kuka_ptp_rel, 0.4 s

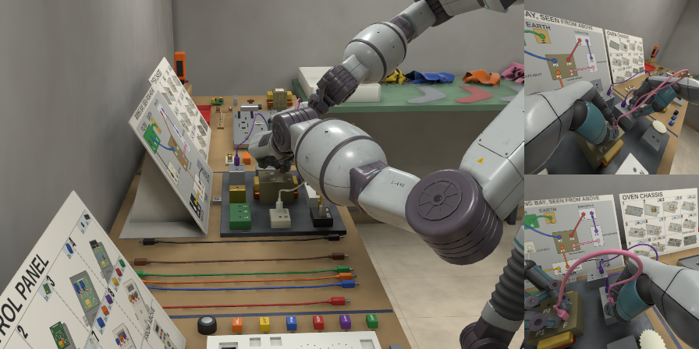R joints 21 81 -47 118 19 -32 113, 544 -390 81, 24 50 -83, 86 -50 -5, 0, tips 22 43 153, 24 69 155, 9 56 78. L joints 50 17 -67 96 51 -44 49, 547 -277 95, -35 -59 -73, -87 50 1, 0, tips 23 -46 153, 25 -72 156, 9 -56 79. Torso joints 560. Base. Camera 658 1147 582, -4 -94 -34, -100 5 0

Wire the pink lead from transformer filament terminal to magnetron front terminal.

R: PTP_REL {A1 -0.13, A2 0.37, A3 0.11, A4 0.39, A5 -0.09, A6 -0.07, A7 0.31}
R: GRIP(0.5)
L: PTP_REL {A1 0.02, A2 0.10, A3 0.13, A4 0.40, A5 -0.10, A6 -0.27, A7 0.24}
L: SET_thumb({thumb_x -0.4, thumb_y 3.9, thumb_z 1.3})
L: SET_index({index_x -0.9, index_y -4.0, index_z 1.5})
